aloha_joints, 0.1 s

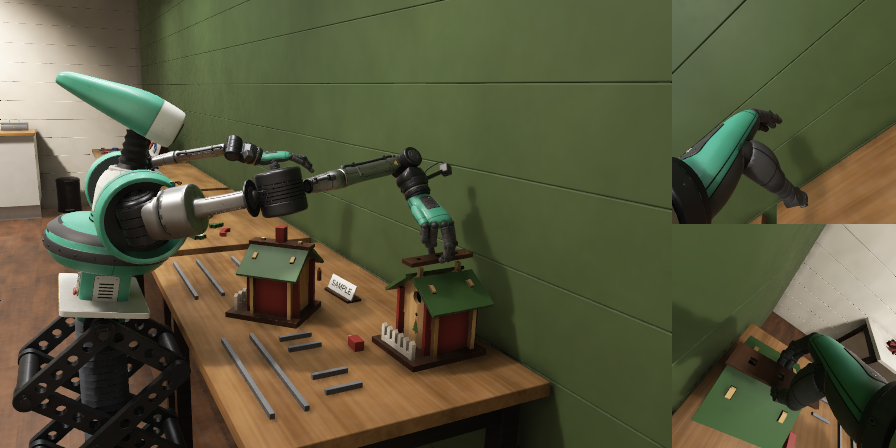R joints 118 36 -104 52 66 -98 101, 665 -416 224, 9 1 -100, 2 -100 -1, 33, tips 14 22 124, 23 69 125, 6 70 125, -10 43 56, -22 42 51. L joints 116 81 -91 119 54 -44 48, 593 281 289, 54 -8 -84, -83 12 -55, 96, tips 15 18 120, 21 -111 122, 4 -111 123, -13 -112 119, -28 -109 99. Torso joints 196. Base. Camera -85 -1433 576, 42 88 -23, 90 -43 2
[2.020, 1.408, -1.590, 2.082, 0.939, -0.760, 0.836, 1.00, 0.015, 0.018, 0.120, 0.021, -0.111, 0.122, 0.004, -0.111, 0.123, -0.013, -0.112, 0.119, -0.028, -0.109, 0.099, 2.053, 0.626, -1.811, 0.900, 1.150, -1.719, 1.758, 0.34, 0.014, 0.022, 0.124, 0.023, 0.069, 0.125, 0.006, 0.070, 0.125, -0.010, 0.043, 0.056, -0.022, 0.042, 0.051, 0.196, 0.000, 0.000, 0.000]

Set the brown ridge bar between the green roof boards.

[2.020, 1.409, -1.590, 2.082, 0.940, -0.759, 0.835, 1.00, 0.015, 0.018, 0.120, 0.021, -0.111, 0.121, 0.004, -0.111, 0.122, -0.013, -0.112, 0.119, -0.028, -0.109, 0.099, 2.046, 0.627, -1.811, 0.897, 1.147, -1.712, 1.758, 0.19, 0.017, 0.039, 0.120, 0.022, 0.059, 0.123, 0.006, 0.063, 0.123, -0.011, 0.042, 0.056, -0.022, 0.042, 0.051, 0.196, 0.000, 0.000, 0.000]
